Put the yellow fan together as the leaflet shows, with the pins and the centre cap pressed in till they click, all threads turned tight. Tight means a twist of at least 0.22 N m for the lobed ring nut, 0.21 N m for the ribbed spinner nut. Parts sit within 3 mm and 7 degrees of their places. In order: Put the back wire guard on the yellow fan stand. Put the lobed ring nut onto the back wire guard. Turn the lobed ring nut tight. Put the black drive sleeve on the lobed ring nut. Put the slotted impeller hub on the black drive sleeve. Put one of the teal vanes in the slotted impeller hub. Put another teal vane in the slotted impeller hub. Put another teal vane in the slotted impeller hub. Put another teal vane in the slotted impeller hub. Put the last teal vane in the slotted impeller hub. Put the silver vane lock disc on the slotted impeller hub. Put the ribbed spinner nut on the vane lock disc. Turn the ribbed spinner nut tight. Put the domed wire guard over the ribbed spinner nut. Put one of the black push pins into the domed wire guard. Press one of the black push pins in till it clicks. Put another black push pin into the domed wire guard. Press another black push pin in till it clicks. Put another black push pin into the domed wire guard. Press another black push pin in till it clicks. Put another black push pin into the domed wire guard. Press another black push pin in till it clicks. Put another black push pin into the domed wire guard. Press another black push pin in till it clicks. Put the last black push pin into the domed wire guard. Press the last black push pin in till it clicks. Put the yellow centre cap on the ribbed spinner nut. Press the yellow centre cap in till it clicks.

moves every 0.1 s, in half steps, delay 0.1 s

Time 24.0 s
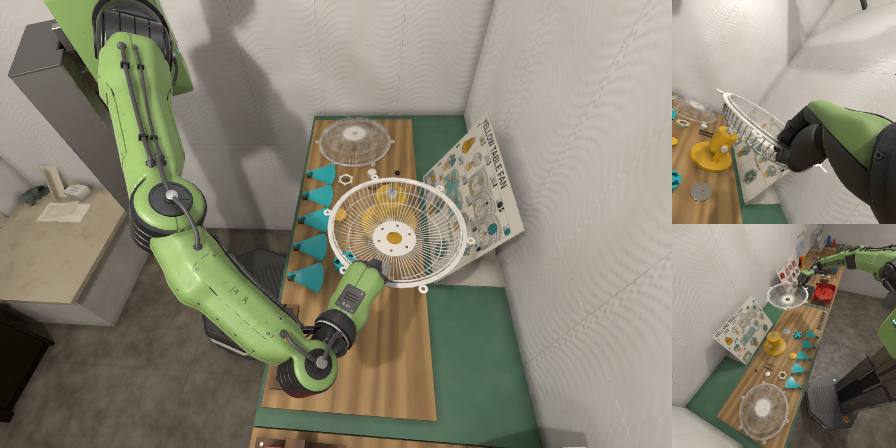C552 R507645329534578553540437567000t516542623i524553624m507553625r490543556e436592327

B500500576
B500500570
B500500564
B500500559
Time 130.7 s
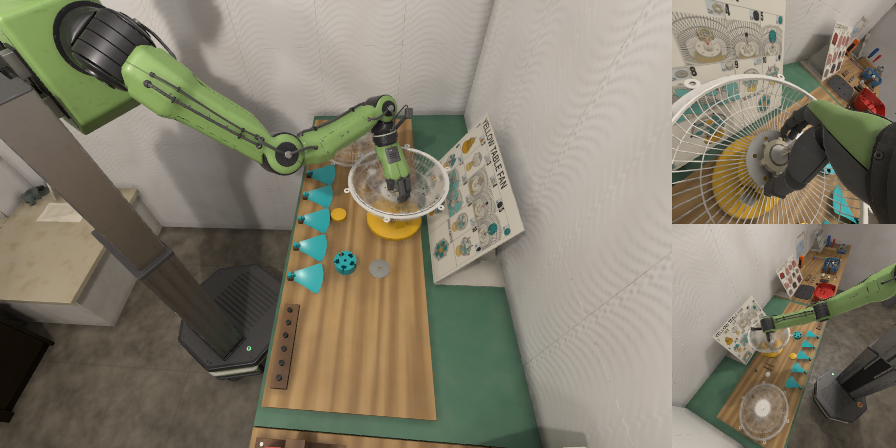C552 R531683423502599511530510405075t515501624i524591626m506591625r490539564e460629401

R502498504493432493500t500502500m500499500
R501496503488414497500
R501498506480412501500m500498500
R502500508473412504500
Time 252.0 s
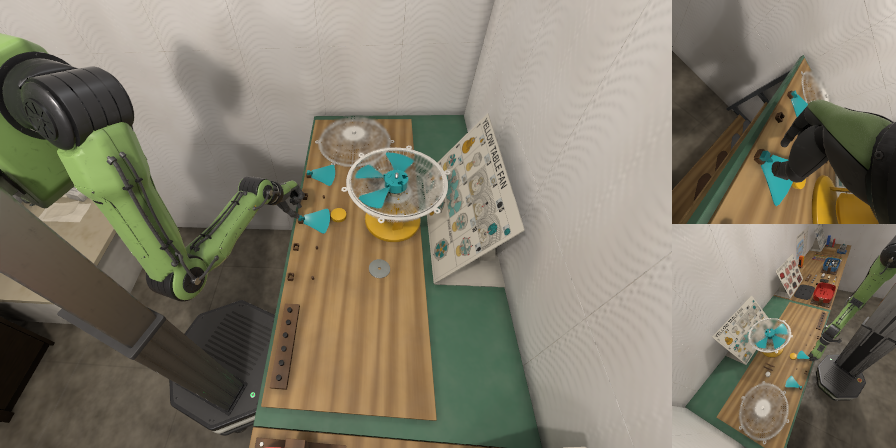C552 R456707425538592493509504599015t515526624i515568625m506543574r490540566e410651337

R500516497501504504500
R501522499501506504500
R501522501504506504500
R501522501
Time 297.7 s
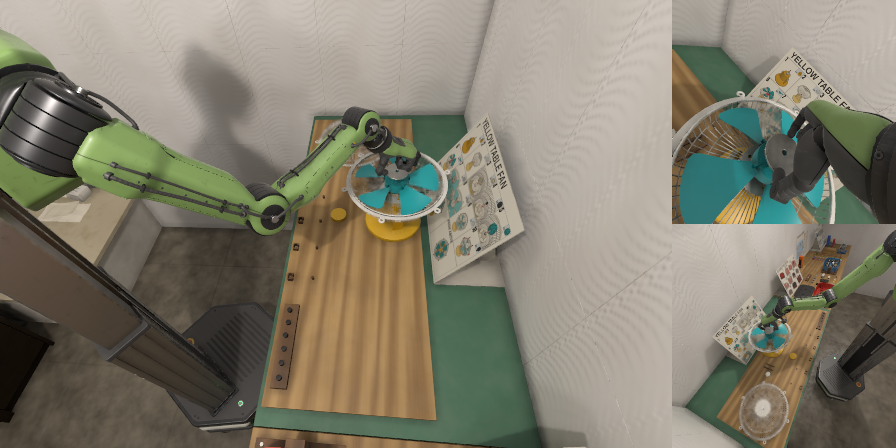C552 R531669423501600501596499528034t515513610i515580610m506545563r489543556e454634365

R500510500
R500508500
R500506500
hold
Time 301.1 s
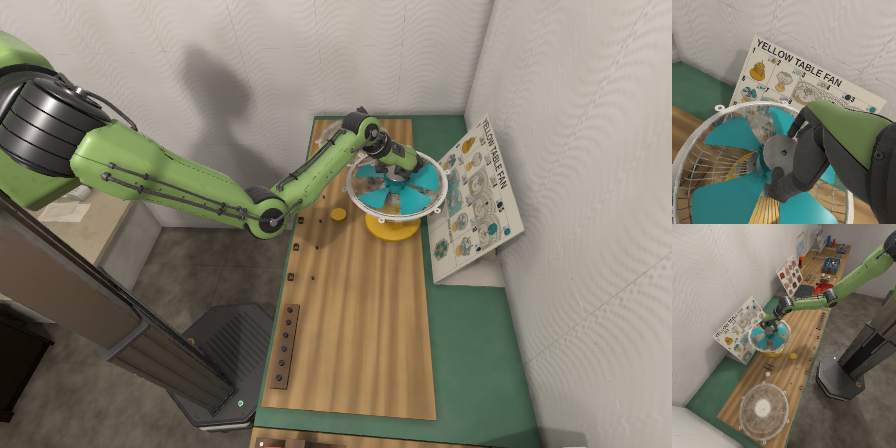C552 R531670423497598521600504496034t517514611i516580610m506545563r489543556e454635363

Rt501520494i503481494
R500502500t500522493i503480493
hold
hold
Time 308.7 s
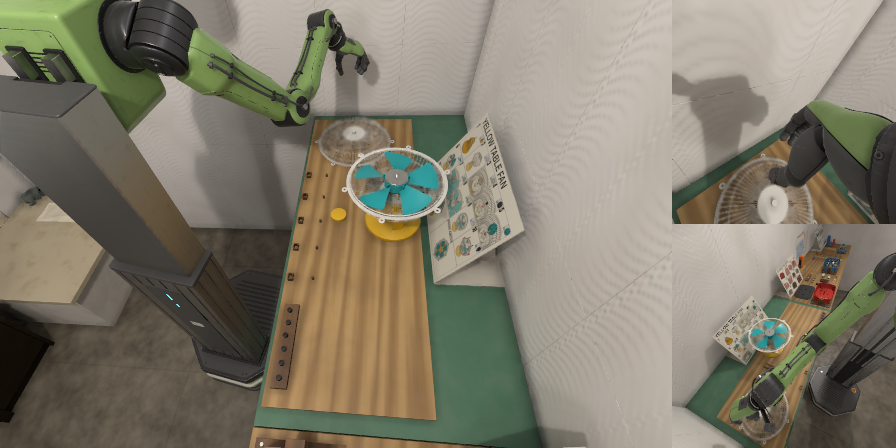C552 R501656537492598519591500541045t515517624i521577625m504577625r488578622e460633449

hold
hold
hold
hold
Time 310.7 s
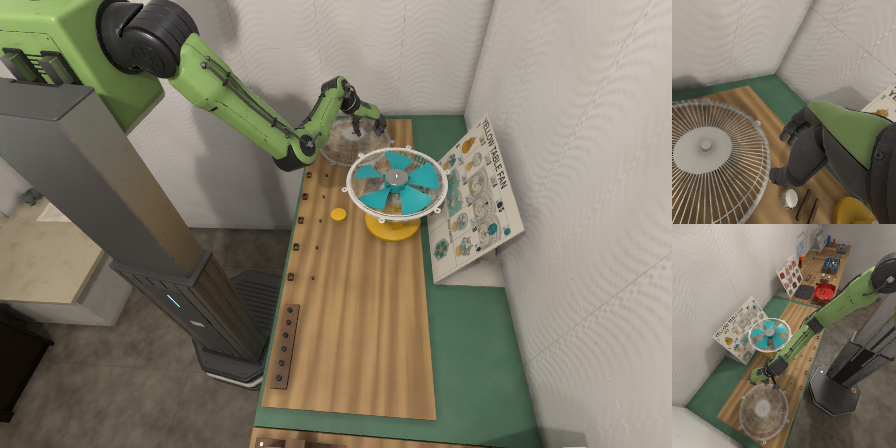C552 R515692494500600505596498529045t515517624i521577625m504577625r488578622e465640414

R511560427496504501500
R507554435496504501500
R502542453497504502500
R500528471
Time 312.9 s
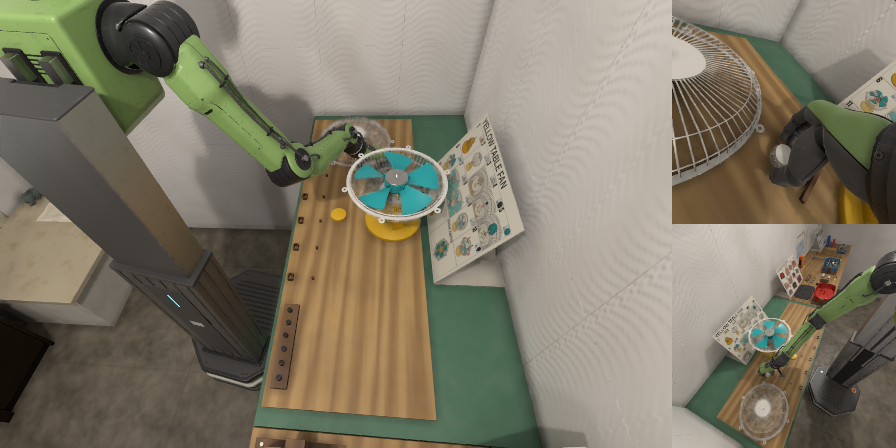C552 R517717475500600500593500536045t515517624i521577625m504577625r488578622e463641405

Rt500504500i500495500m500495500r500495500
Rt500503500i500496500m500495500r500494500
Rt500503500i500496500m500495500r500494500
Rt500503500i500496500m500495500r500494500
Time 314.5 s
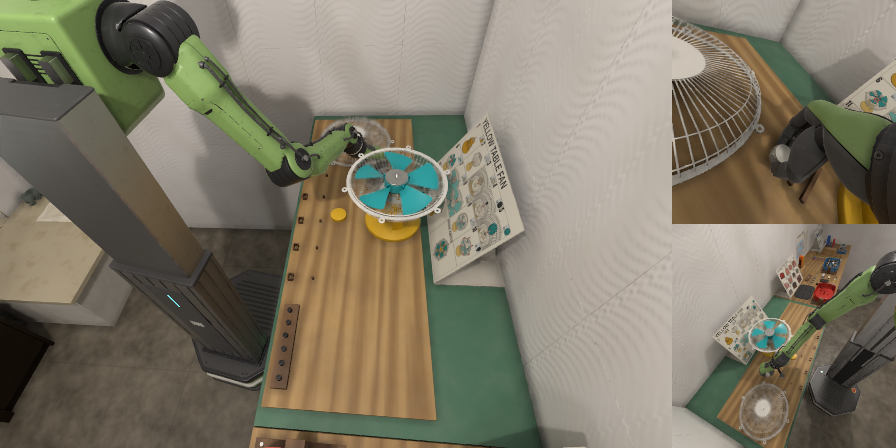C552 R517717475500600500593500536025t516525624i521565625m504565626r488560622e463641405

R500474500500508500500i500493498m501494498r500499500
R500468500500512500500
R500470500500512500500
R500474500500510500500
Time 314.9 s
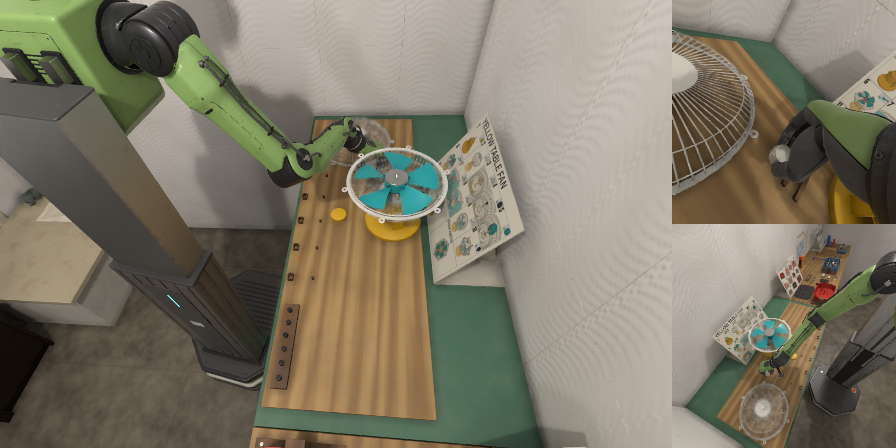C552 R517712475500600500595500530025t515525624i521565625m504565625r488559622e464640403

R500482500500506500500
hold
hold
R498500501
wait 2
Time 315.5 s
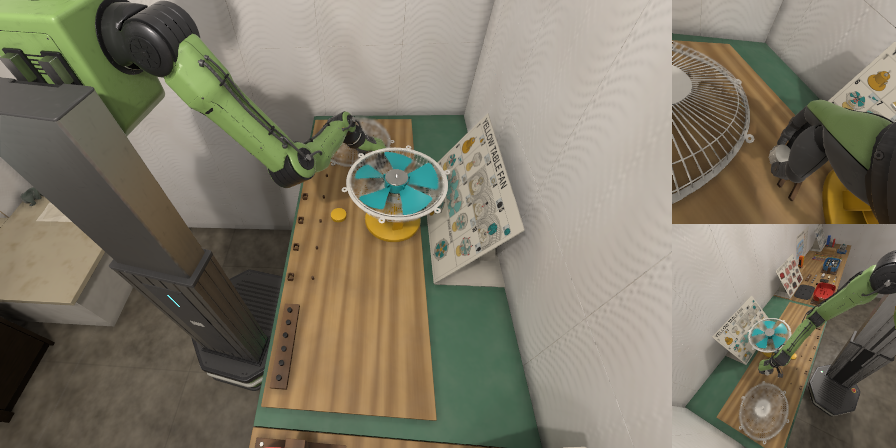C552 R517709475500600500597500526025t515525624i521564625m504565625r488559622e465639402

R497486509
R491470518497500499500
R484448530494498499500
R477432542494496499500
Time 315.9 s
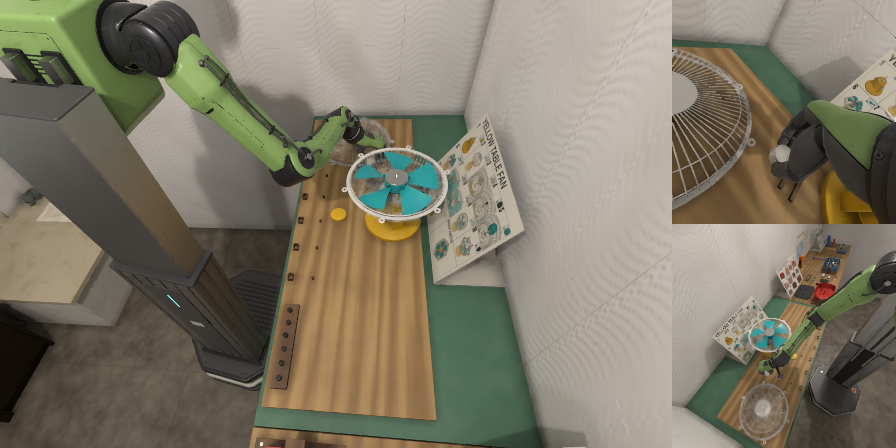C552 R516706477500600499597500526025t515525624i521564625m504565625r488559622e465639403

R474422547494494499500
R472416548494494499500
R471414546497494499500
R471414543
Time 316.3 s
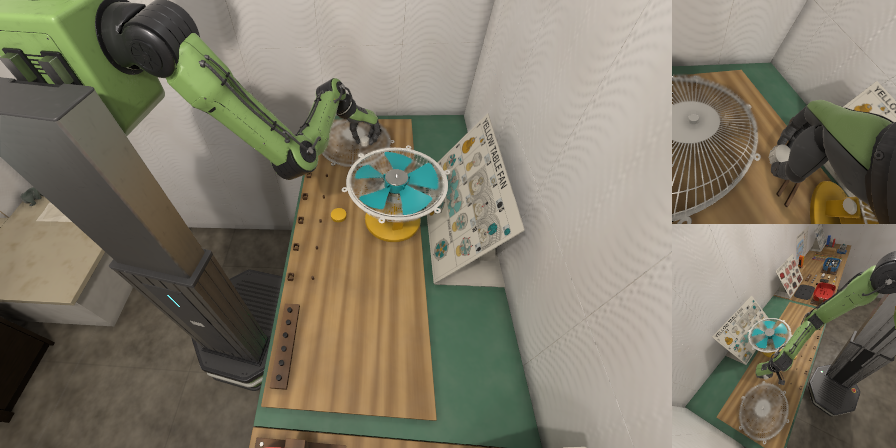C552 R511687487502600495595500530025t515525624i521564625m504565625r488559622e466639409

R470414542500496500500
R469414540500494500500
R470418537503494501500
R474428532503496501500
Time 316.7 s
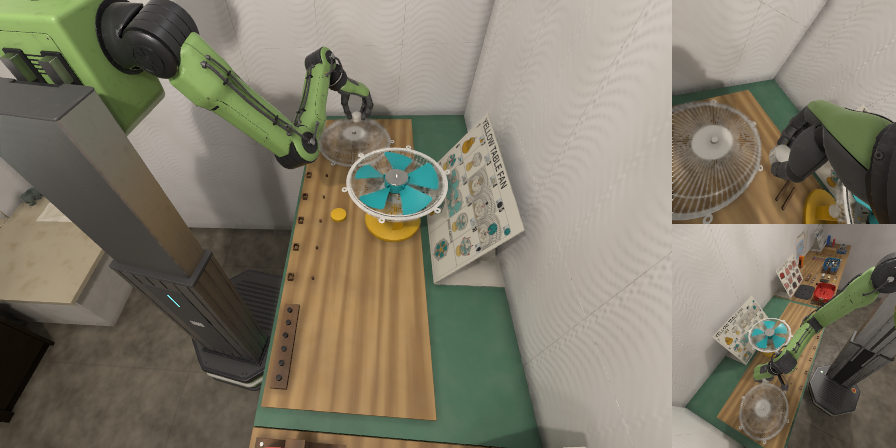C552 R505671495502600495594500533025t515525624i521564625m504565625r488559622e467639417

R480446523503496501500t501512497i500495499
R487466516
R493484507
hold
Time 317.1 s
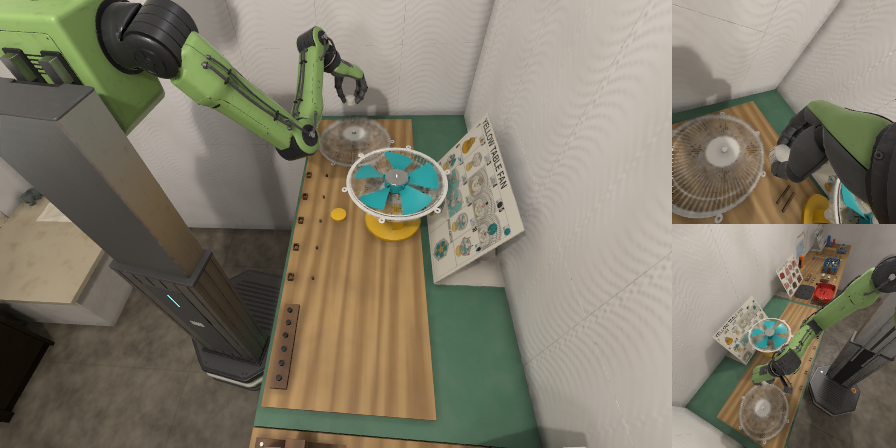C552 R500659500502600497594499535024t516526624i521565625m504565626r488559622e467638423

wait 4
R498502501500500500500
hold
R500500500
hold
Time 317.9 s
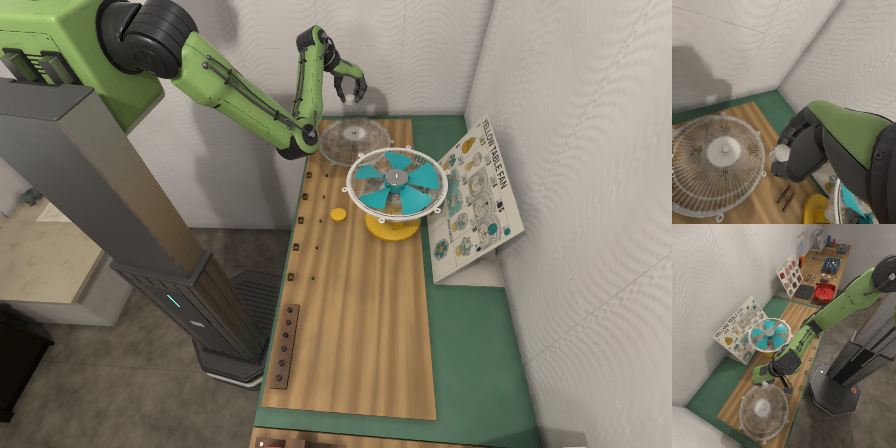C552 R500659500501600497593500535024t516526624i521565625m504565626r488559622e466638424

hold
B500500499
B500500492
B500500479
B500500464
R500500497 B500500450
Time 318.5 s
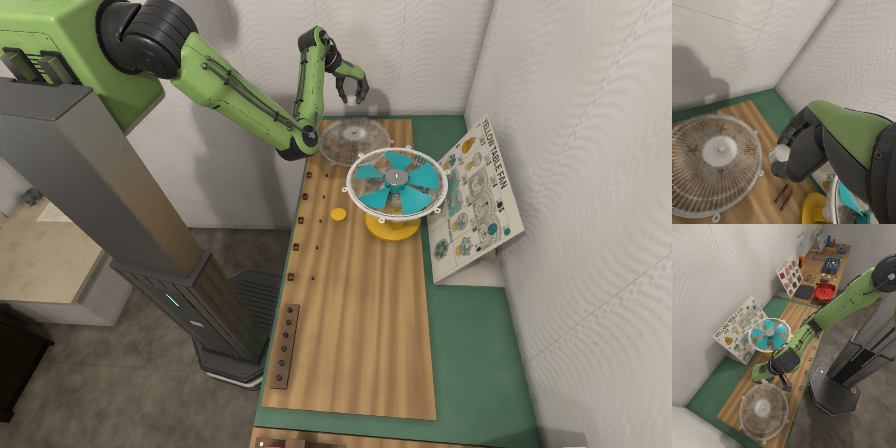C552 R503659497501600497594500533024t516526624i521565625m504565626r488559622e467638421

R502500496 B500500439
B500500432
B500500428
B500500427
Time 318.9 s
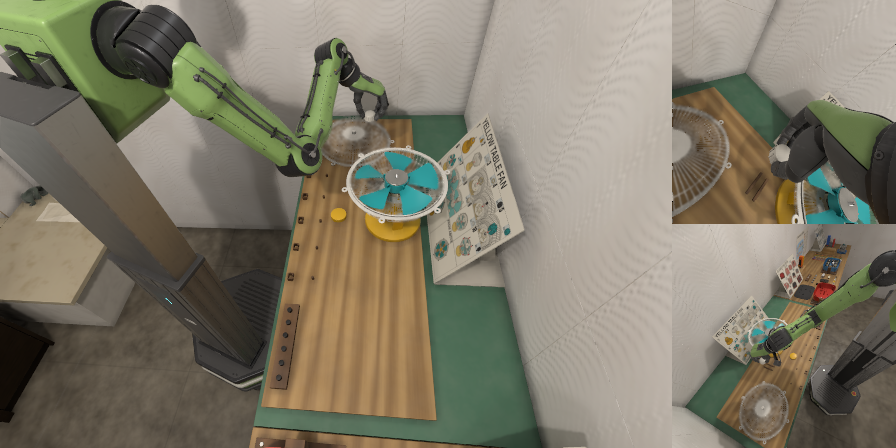C552 R517659473501600497599499516024t516526624i521565625m504565626r488559622e469638405

B500500428
B500500433
B500500442
B500500453
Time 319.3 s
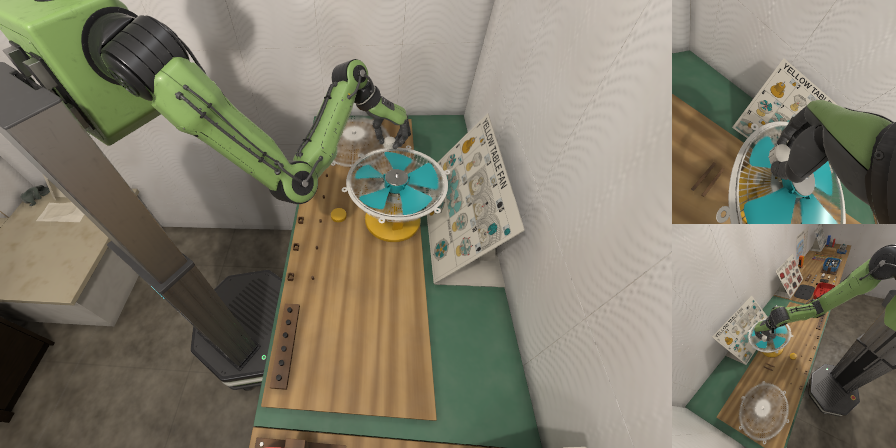C552 R527659445500600497600500498024t516526624i521565625m504565626r488559622e467638385

B499500467
B499500481
R499498502
R500500504
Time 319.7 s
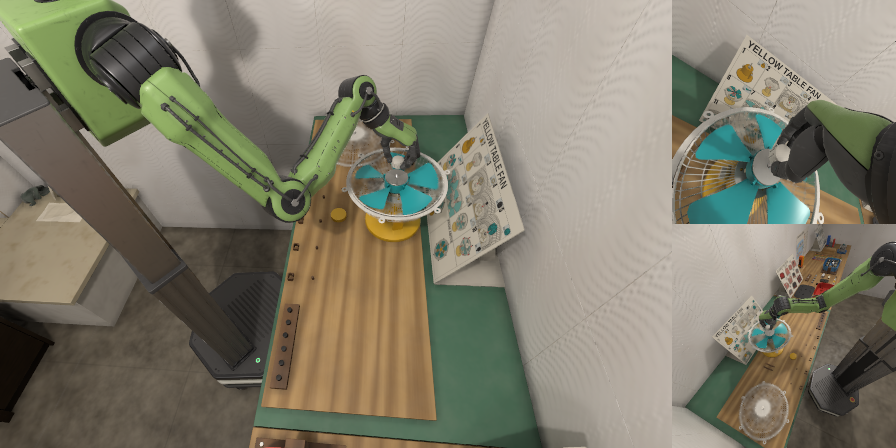C552 R531659424500600497599500485024t516526624i521565625m504565626r488559622e464638375

R500500504
hold
hold
hold
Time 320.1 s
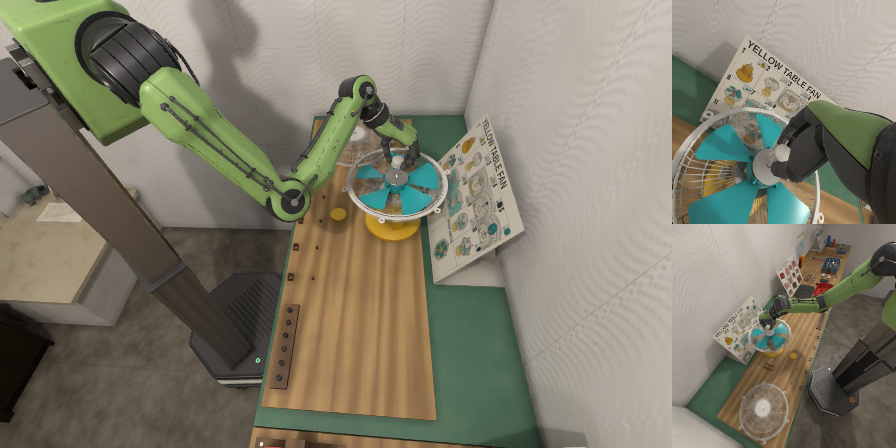C552 R531659425500600497599500485024t516526624i521565625m504565626r488559622e464638375

R500506496
R500512491500502500500
R499516493
R500516496500498500500
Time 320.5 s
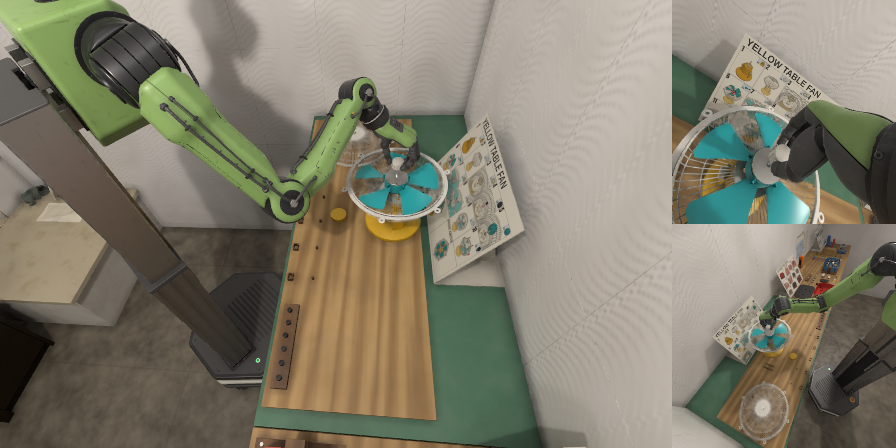C552 R531660424500600497599500484024t516526624i521565625m504565626r488559622e463638374

R500512500
hold
hold
hold
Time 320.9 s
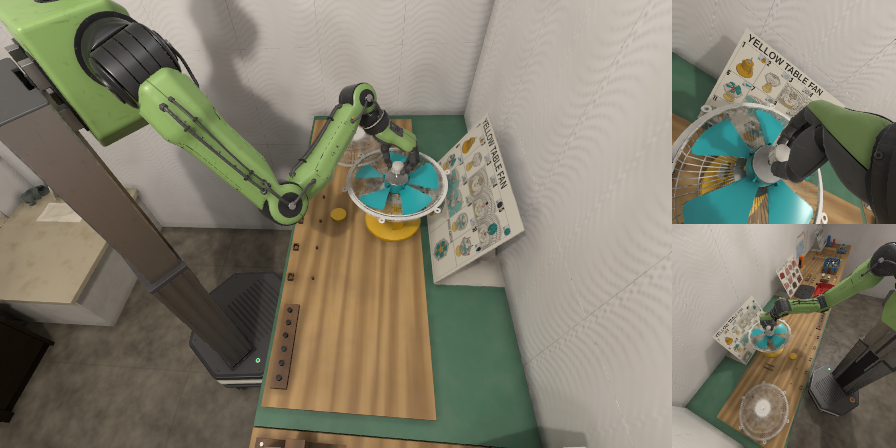C552 R531662423500600497599500485024t516526624i521565625m504565626r488559622e463638373

hold
hold
R501498498
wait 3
R498506499501498498500
R496512500
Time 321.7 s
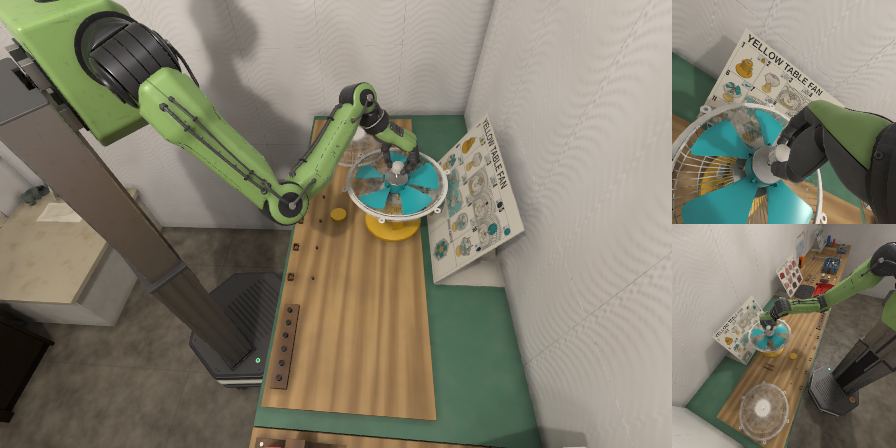C552 R531662423500600497599499485024t516526624i521565625m504565626r488559622e463638373

R497514501501498498500
R500512500501498498500
R500512500
R499510502500498500500
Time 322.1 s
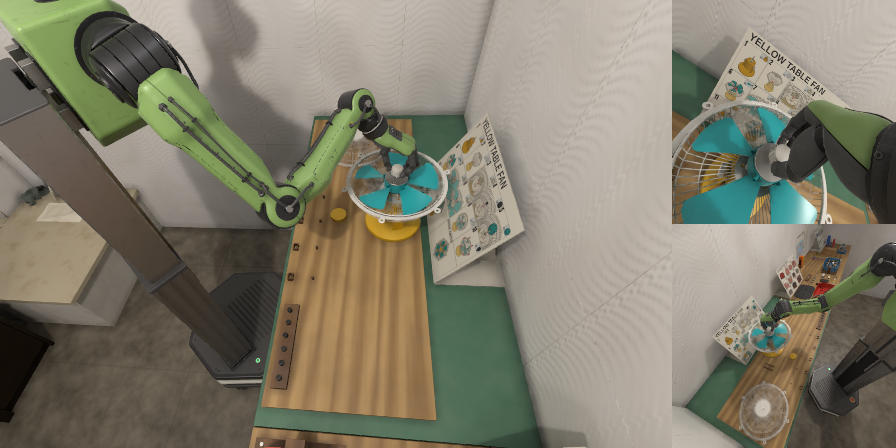C552 R531665423501600498599498487024t516526624i521565625m504565626r488559622e461639372

R499508502500498500500
R500506500
hold
hold
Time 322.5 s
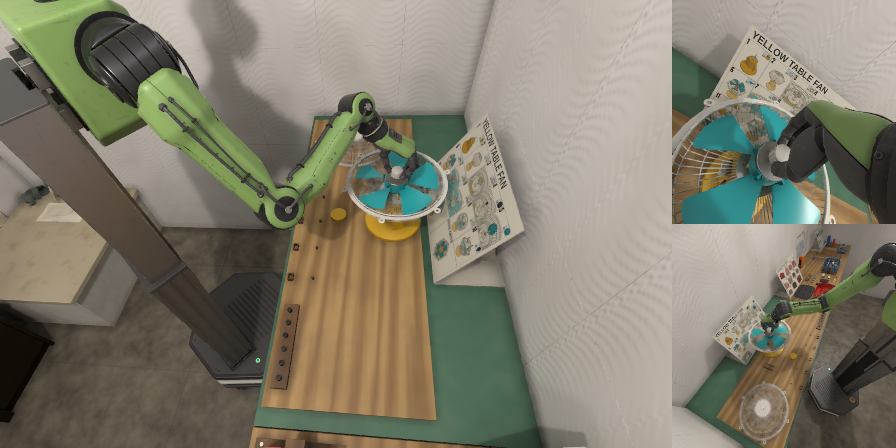C552 R531667423501600498599498488024t516526624i521565625m504565626r488559622e460639371

R499500502
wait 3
R500504500500498500500
R500506500
R498506499
Ri499493498m500493497
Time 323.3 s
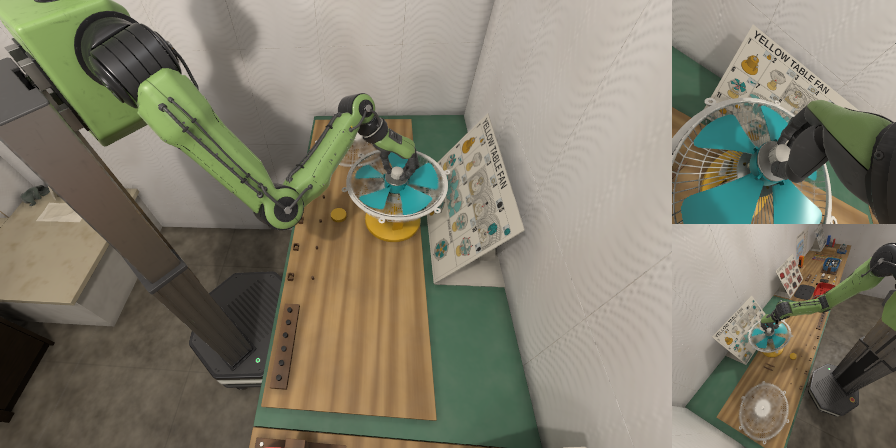C552 R531667423501600498599498489024t516526624i521565625m504565626r488559622e460639371

Rt500511498i499494499
hold
Rt500508498i500495499m500495498
Rt500503499i500498499m500498499
Rt500499500i500501500m500501500r500501500
Rt500498500i500502500m500502500r500503500
Rt500497500i500504500m500503500r500504500
Rt500496500i500504500m500504500r500505500
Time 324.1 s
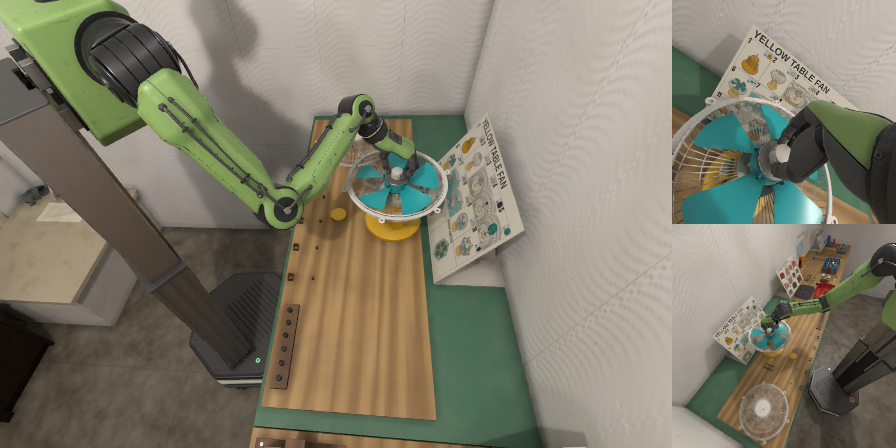C552 R531668423501600498599498489027t516524624i521566626m504566625r488560622e460639371

Rt500489500i500513500m500513500r500514500
Rt500482500i500519500m500520500r500527500
Ri500518500m500518500
hold
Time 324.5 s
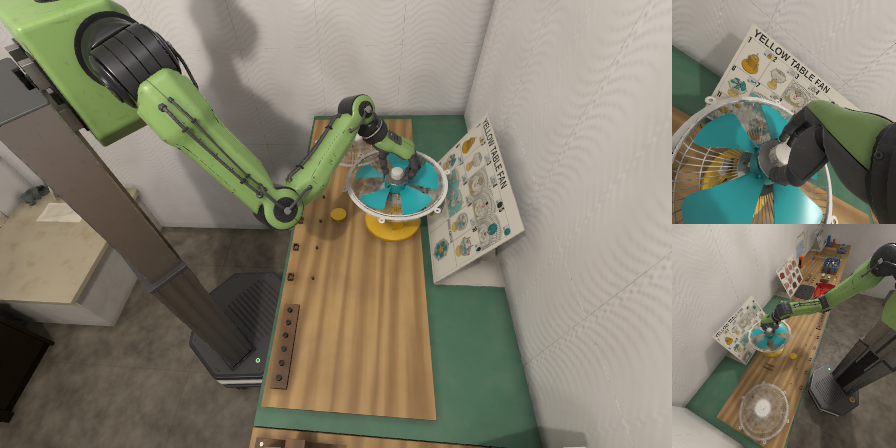C552 R531668423501600498599498489050t515514624i521579626m504579626r488574622e460640371

Rr500505499
hold
R499500502
R488502512502498501500
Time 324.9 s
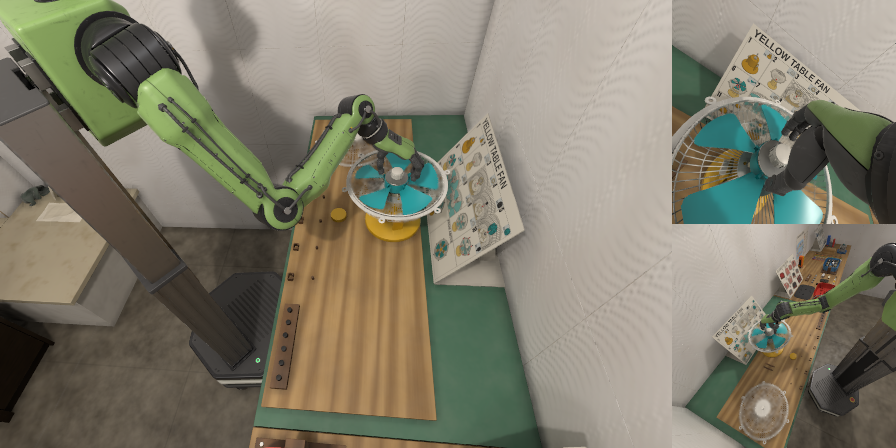C552 R531668423501600498599498489070t515504624i521589626m504589625r488590622e460640371

R477504524505494503500
R478504540504484502500
R482502549502476501500
R479500532500482500500
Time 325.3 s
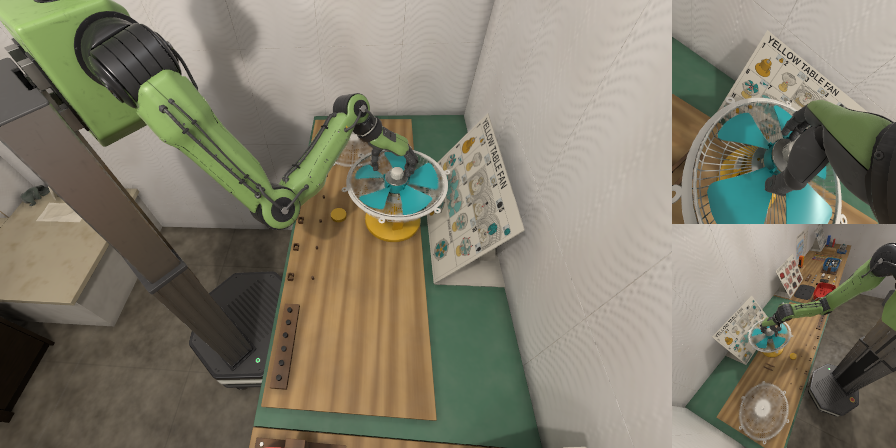C552 R527668429500600500600500497070t515504624i521589626m504589625r488590621e458641373

R477500506
R485500481500504500500
R495500469500514500500
R499500462500520500500
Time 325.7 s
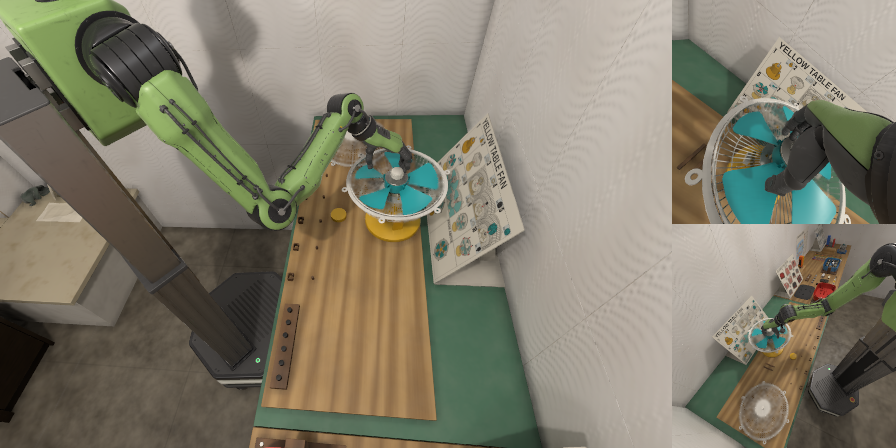C552 R524668430501600500600499500070t515504624i521589626m504589625r489594621e455643374

R495500460500520500500r499494501
R492500458500520500500r499495501
R493500461500520500500m499493500r500499500
R504500470499518502500i498495500m499493499
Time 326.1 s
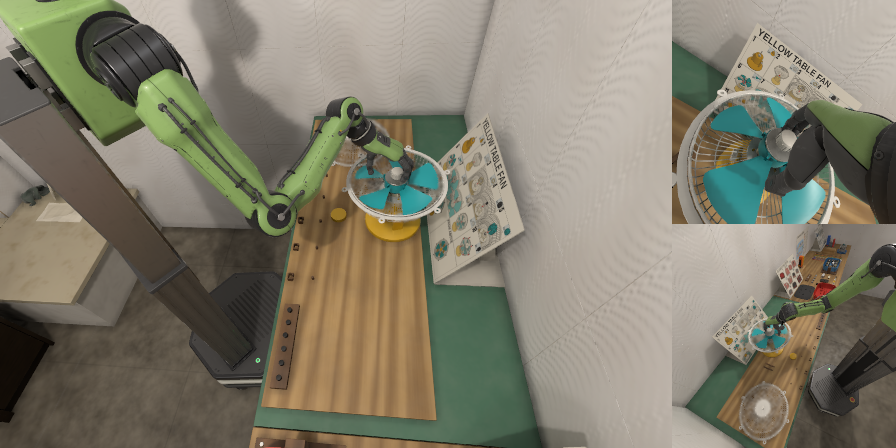C552 R524669423501600501599499487074t515504624i523594625m504592626r487589622e456641368

R517498488i498493500m500498499
R524498519500494500500i499494500m500501500r500501500
R520500546500478500500i500499500
R506500559500470500500i500501500
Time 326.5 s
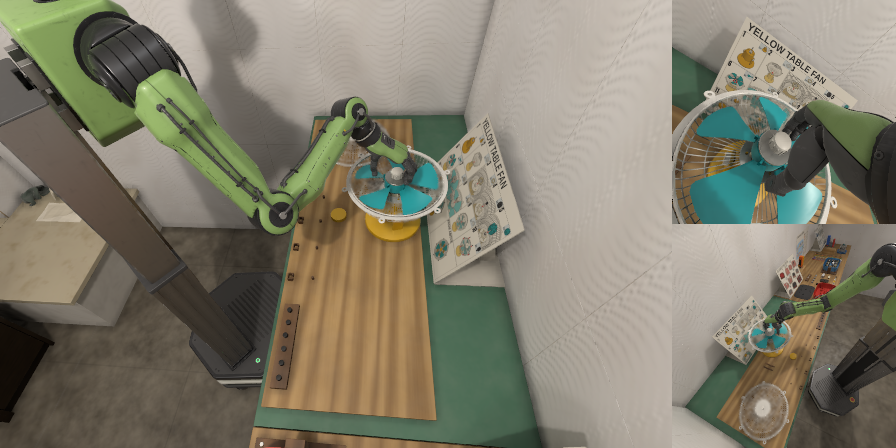C552 R527669423500600500599500486069t515504624i521588625m504589625r488590622e458640369

R492498556500472500500
R479498532500482500500
R474498503
R483500480500504500500
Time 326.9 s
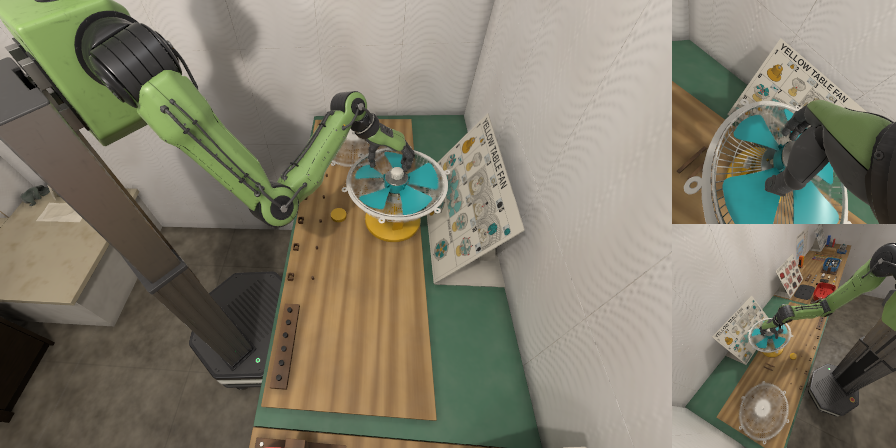C552 R525668432500600500600500502070t515504624i521589625m504589625r488590622e456642376

R495502469500514500500
R499502462500518500500r499495500
R496500458500520500500r499493500
R493500456500522500500r499494500
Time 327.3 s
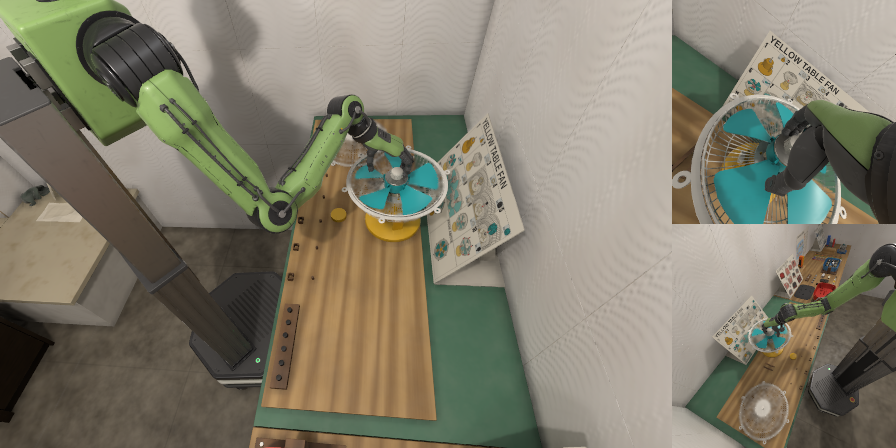C552 R524669428501600500600500496072t515504624i521589625m505593625r488593621e456642371

R493500461500522500500m499493500r499499500
R504500470499518502500m499494500r500501500
R517498488i499493501m500498500
R523498521500494500500m500501500
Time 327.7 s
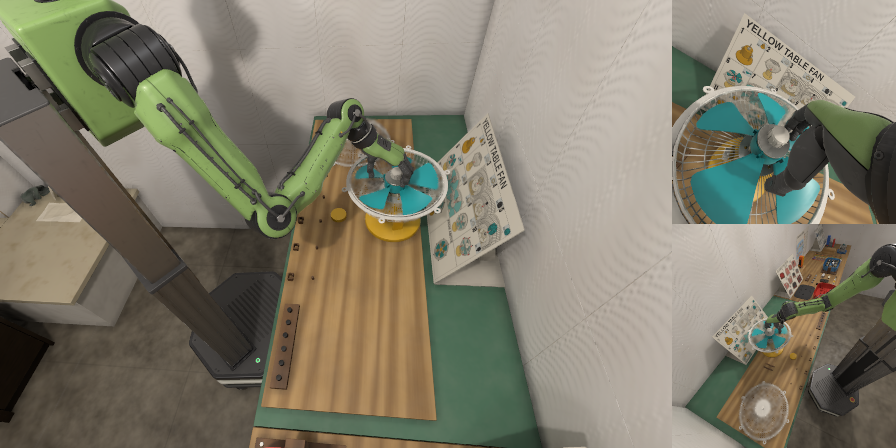C552 R524669420500600500598500482071t515504624i521592625m504588625r487589621e456640367

R519500547500478500500i500499500r500501500
R506500559500470500500i500501500
R490498555500470500500
R478498531500480500500
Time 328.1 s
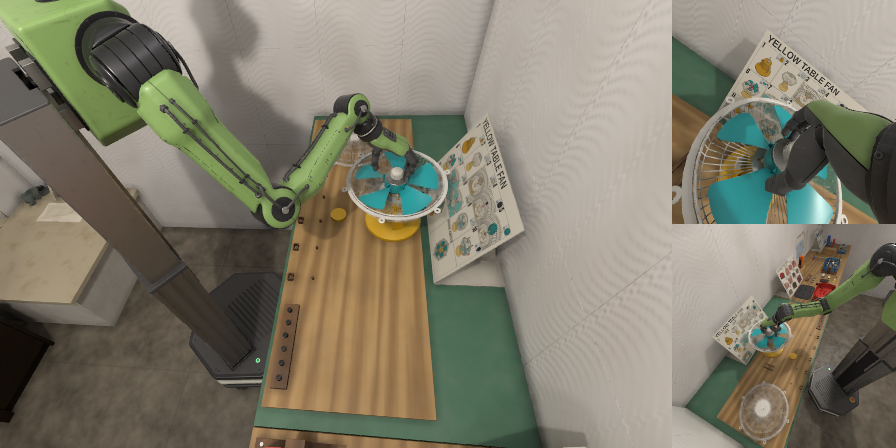C552 R527669430500600500600500497070t515504624i521589625m504589625r487590621e458641373

R476498504
R485500481500506500500
R495502469500514500500
R499502462500520500500r499495501
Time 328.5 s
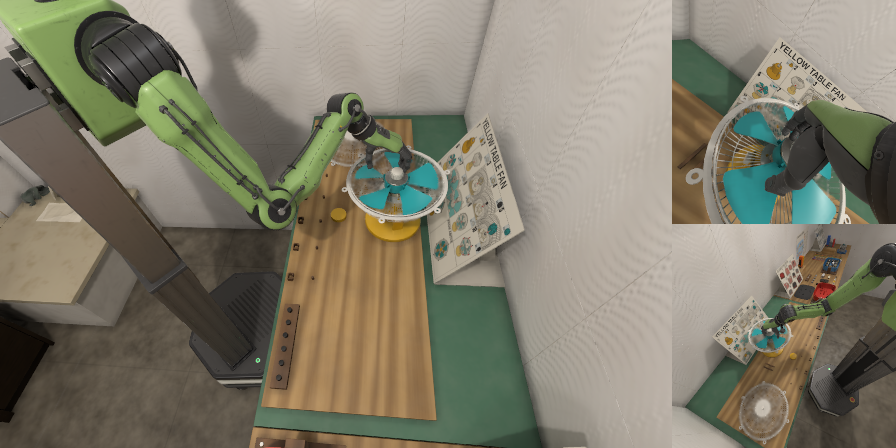C552 R524668431500600500600500502070t515504624i521589625m504589625r489594621e455643374

R496500458500522500500r499493501
R493498456500522500500
R494498459500520500500m499493500r500498500
R504500470500516500500r500501500
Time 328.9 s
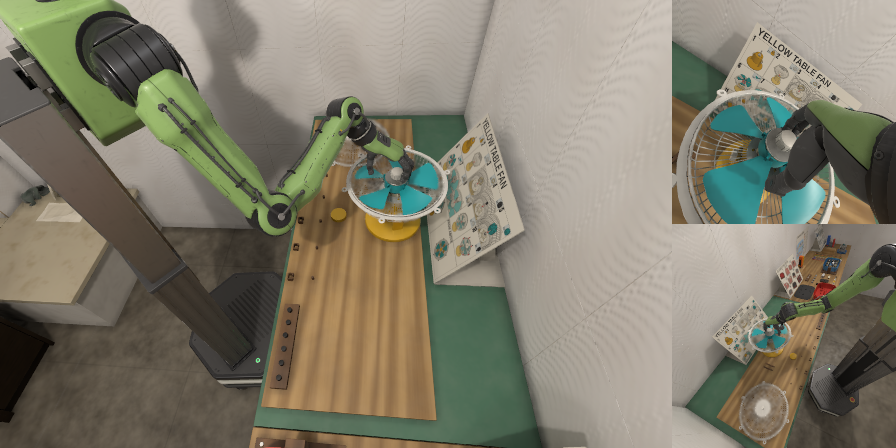C552 R524669424500600501599500488074t515504624i522593625m504593625r487589622e456641368

R517500488500510500500i498494501m500498500
R522498520500494500500i499495500m500501500
R519498547499480502500i500499500
R506500559500472500500
